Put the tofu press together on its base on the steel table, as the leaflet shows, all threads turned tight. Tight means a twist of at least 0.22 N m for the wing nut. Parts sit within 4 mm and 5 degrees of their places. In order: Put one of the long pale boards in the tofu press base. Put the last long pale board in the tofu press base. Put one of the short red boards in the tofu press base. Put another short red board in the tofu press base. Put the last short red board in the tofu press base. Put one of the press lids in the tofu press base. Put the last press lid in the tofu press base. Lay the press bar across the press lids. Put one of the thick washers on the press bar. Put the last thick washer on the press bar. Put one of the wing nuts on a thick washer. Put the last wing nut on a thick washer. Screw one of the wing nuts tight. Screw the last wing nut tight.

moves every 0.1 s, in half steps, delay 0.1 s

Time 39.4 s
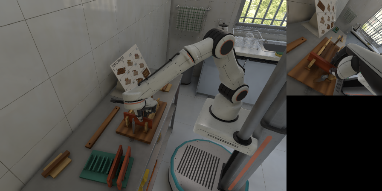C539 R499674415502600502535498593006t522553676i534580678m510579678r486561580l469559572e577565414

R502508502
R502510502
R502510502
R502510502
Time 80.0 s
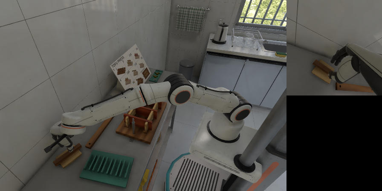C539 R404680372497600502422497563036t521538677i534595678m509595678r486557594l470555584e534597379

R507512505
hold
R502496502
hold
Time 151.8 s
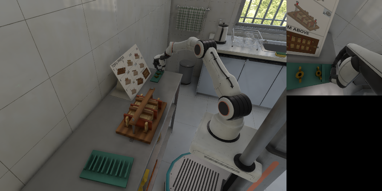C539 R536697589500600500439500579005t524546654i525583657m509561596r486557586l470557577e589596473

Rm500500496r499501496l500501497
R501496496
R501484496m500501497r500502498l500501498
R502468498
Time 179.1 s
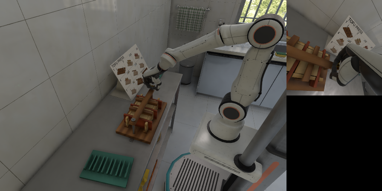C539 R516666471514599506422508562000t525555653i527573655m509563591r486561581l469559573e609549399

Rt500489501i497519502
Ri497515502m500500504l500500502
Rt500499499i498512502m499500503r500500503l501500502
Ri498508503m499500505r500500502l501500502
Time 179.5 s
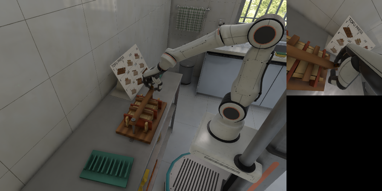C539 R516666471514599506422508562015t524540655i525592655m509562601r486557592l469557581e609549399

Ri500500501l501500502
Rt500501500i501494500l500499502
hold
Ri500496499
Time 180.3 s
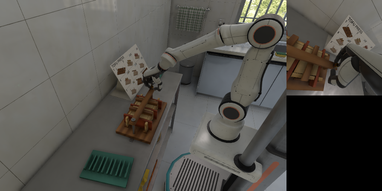C539 R516665472515599506422508562016t524541654i524594657m508562605r486557594l470556584e610549399

R492440522501496504500t498489504i499509500
R494436544503494506500i498509498
R510478553501492504500i499505502
R516510572499488504500i500500501
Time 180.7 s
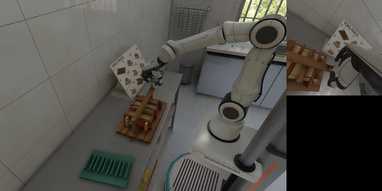C539 R516656476514599505421508561030t523532658i523604659m508562606r486557594l470556585e611548398

R519518588499486504500
R520520596499484504500i500498500
R523520599499482506500i500499500
R523520601499482506500
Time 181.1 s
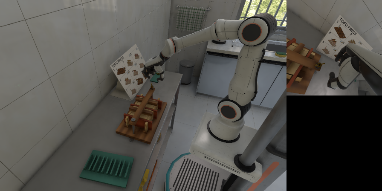C539 R519659494511599505414507551032t522530658i522604660m508562606r486557594l470556585e604549407

R523520601499484504500
R524520605499484504500
R523520601499484506500
R523520601499482506500
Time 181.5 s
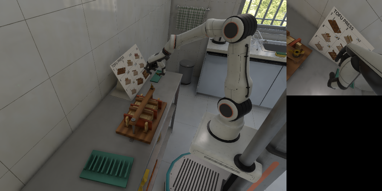C539 R523664516507600504408505539031t522530658i522603660m508562606r486557594l470556585e597554424

R522522604499482504500
R521522602499484504500
R523520599499484504500
R523518599499484504500
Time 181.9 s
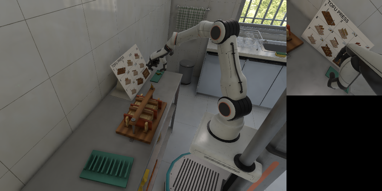C539 R527669539504600502404503526031t522530658i522603660m508562606r486557594l470556585e593564445

R520518596499484504500
R519520590499484504500
R517522578500486502500
R515524570500490502500
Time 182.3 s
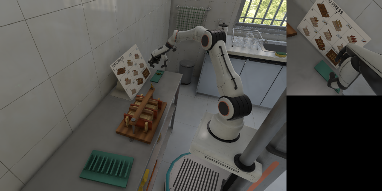C539 R531673560501600500401501513031t522530658i522603660m508562606r486557594l470556585e592582465

R513534557500492502500
R510552543500494502500
R505556526500496502500
R502546512
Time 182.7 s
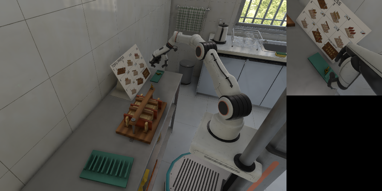C539 R534682573500600499400500506031t522530658i522603660m508562606r486557594l470556585e592603478

R501528504
hold
hold
hold
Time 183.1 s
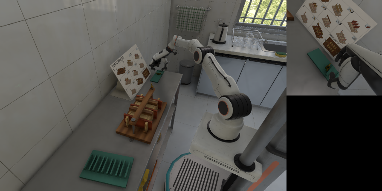C539 R534689575500600499400500505031t522530658i522603660m508562606r486557594l470556585e592609480

hold
hold
R501496496
hold
hold
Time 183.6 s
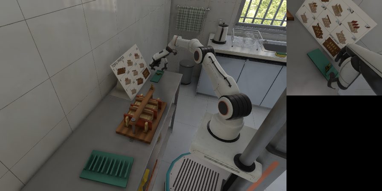C539 R534689575500600499400500505031t522530658i522603660m508562606r486557594l470556585e592608480

hold
R501498496
R500500492500504500500
R498502490502508500500
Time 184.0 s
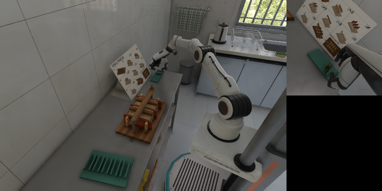C539 R534689575500600499400500505031t522530658i522603660m508562606r486557594l470556585e592608480

R498504488502510500500
R500504488502510500500
R500504488500510500500
R500504488500510500500
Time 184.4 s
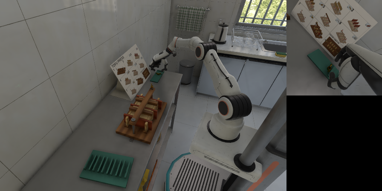C539 R534690573500600500401500513031t522530658i522603660m508562606r486557594l470556585e592601477

R500506490
R501508494502502500500
R500508498
R500506498
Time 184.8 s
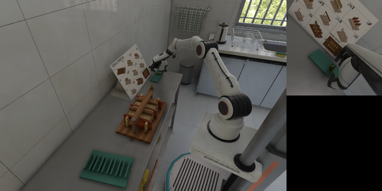C539 R534692572500600500401500517031t522530658i522603660m508562606r486557594l470556585e592598475

R502508498
R502508498
R502508498
R500508498
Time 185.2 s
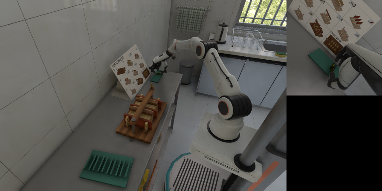C539 R534694572500600500401500517031t522530658i522603660m508562606r486557594l470556585e592599476

R500508498
R500508498
R502498498
hold
Rt500499500
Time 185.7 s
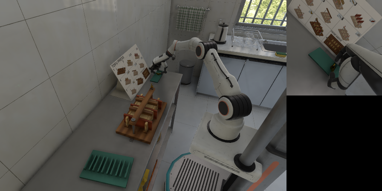C539 R534696572500600500401500517031t522530658i522603660m508562606r486557594l470556585e592600476

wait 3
Rt501501498i501498497
Rt501507497i501493497
Rt502512497i502488497
hold
Rt499495501i500499499
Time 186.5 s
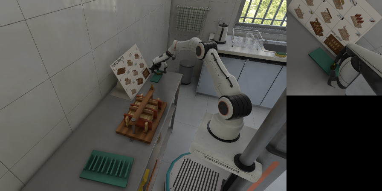C539 R534696572500600500401500517021t524537655i524596657m508562605r486557594l470556585e592600476

Rt499496501i500497498m500500499r500500499l500500499
Rt499500500i501495498m501500496r500500496l500500496
Rt500505499i501494498m501500495l501500496
Rm500500495r500500496l501501496
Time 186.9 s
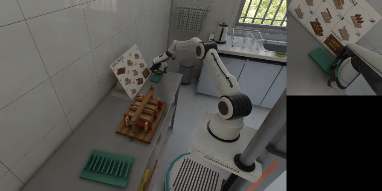C539 R534696572500600500401500517023t523533656i524593656m509562603r486557592l470556582e592600476

Rt501509496i501492498m500500495r500500496l501501496
Rm500500496r500500496
Rm500500496r500501496l500501497
Rm500500496r500501496l500501497
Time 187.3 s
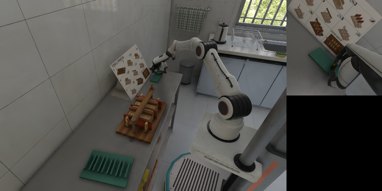C539 R534696572500600500401500517021t523535655i524593656m509562597r486556587l470557578e592600476

Rt501507498m500500496r500501496l500501497
Rm500500496r500501496l500501497
Rm500501496l500501497
R501496496500504500500r499502498l500501498
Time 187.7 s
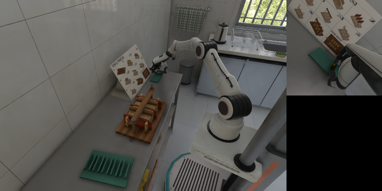C539 R534696572500600500401500517021t523535655i524593656m509562592r486558582l469559574e592600476

R501496496500508500500
R499496496500508500500
R500496498500508500500m500501499r500502499
R499496496500510500500
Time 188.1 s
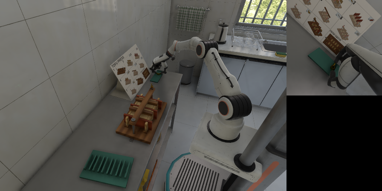C539 R534696572500600500402500522022t523535655i524593656m509563590r486559580l469559572e592598475

R501498496502510500500
R501496496502508500500
R502496498500508500500
R500496498500508500500
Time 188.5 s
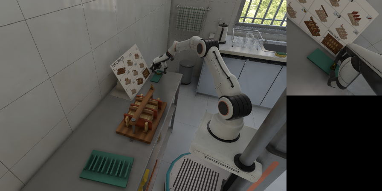C539 R534696572500600500404500529022t523535655i524593656m509564589r486561580l469559572e592595474

R499498496500508500500
R501496496502510500500
R501496496500510500500
R500496498500508500500
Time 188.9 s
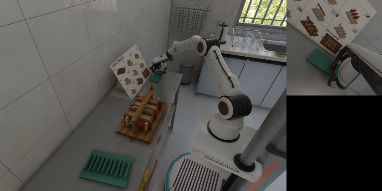C539 R534696571500600500406500535022t523535655i524593656m509564589r486561580l469559572e592593472

R502498498500508500500t501506498
R501498496t500502499i500497499
R502496498502502500500t500499500i500501500
hold
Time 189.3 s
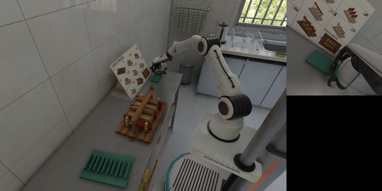C539 R534696571500600500408500539023t523533655i524592656m509564589r486561580l469559572e592591471

Rt500499500i500502500
Rt500498500i500502500
Rt499496502i499505500m500500501r500500501l500500501
Rt499497501i499506500m500499507r500498506l500499502
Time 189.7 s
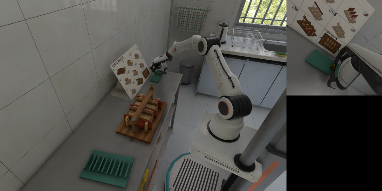C539 R534696571500600500408500540027t523532655i524595656m509564589r486561580l469559572e592591471

Rt500501499m500497510r500498505l501497507
Rm500498511r500498509l501498504
Rm500500508l501498507
Rm500501506r500499507l501499506
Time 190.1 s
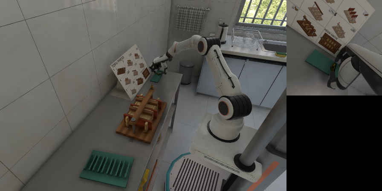C539 R534696571500600500408500540028t523531655i523601656m509561600r486558588l469557578e592591471

Rr500500503l501499506
Rm500500502r500500503
Rr500500501
hold
hold
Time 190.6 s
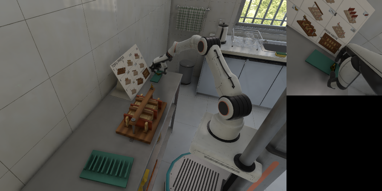C539 R534696571500600500408500540028t523532655i523601656m509562605r486558594l470555585e592591471

R500500498
R500504498
R499506496
R499506496
R500506498
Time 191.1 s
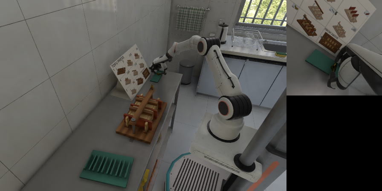C539 R534697571500600500408500540028t523532655i523601656m509562605r486558594l470555585e592591471

R500508498
R500506498
hold
R502500498
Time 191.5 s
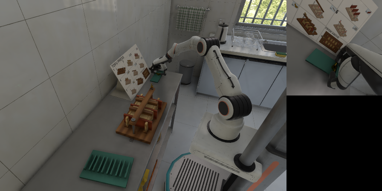C539 R534699571500600500408500540028t523532655i523601656m509562605r486558594l470555585e591592472

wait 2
Rt501507500i500496500
Rt501513500i501490501
Rt501513500i501488501
Rt500499500i500500499
Rt500500498i500499498m500500499r500500499l500500499
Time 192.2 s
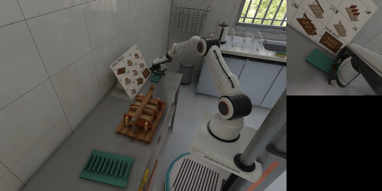C539 R534698571500600500408500540018t524540656i524596658m509562605r486558594l470555585e591592472

Rt501503497i501496497m500500495r500500496l500500496
Rt501505497i501495498l501500496
Rt501505498i501493498m500500495r500500496l501501496
Rt500505499m500500496r500500496l501501496
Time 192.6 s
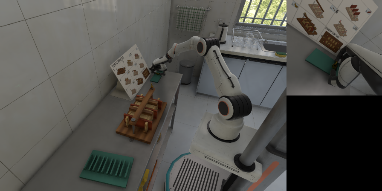C539 R534699571500600500408500540019t524539654i524596656m509562601r486557590l470556581e591592472

Ri501494499m500500496r500500496
Rm500500496r499501496l500501497
Rt501506499m500500496r499501496l500501497
Rm500500496r500501496l500501497
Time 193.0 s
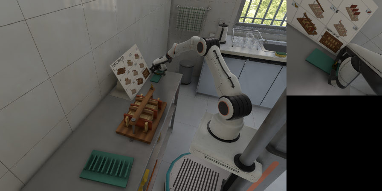C539 R534699571500600500408500540018t524539654i524595656m509562596r486558586l470557577e591592472

R502492498m500500496r500501496l500501497
R502478498
R500464498m500501497r499502498l500501498
R500456498
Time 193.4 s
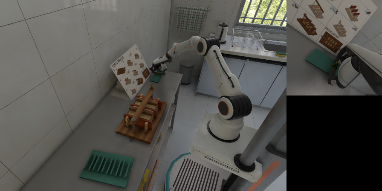C539 R534697571500600500408500540018t524539654i524595656m509562591r486559581l469558573e592591471

R500454498
R502456498
R500458498
R500456498
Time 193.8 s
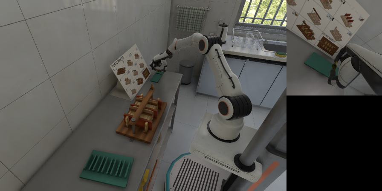C539 R534688571500600501408500540019t524539654i524595656m509563589r485560580l469559572e592588469

R500458498
R502456498
R502456498
R499456496
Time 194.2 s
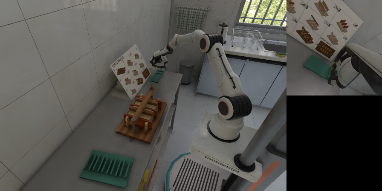C539 R534680571500600501408500540019t524539654i524595656m509563589r485560580l469559572e593585467

R499458496
R499458494
R500458492
R498458488500502500500
